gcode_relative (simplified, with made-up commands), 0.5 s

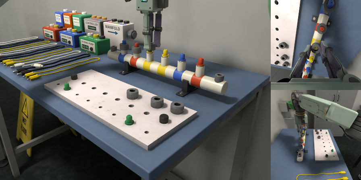R 778 -105 917, 0 0 -100, 95 31 0, 29. Base. Camera 252 -593 1099, 62 66 -43, 72 -69 -2

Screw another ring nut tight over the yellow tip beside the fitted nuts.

G91 G1 X-0.7 Y0.5 Z-12.2 A0.0 B0.0 C0.0 S21.9
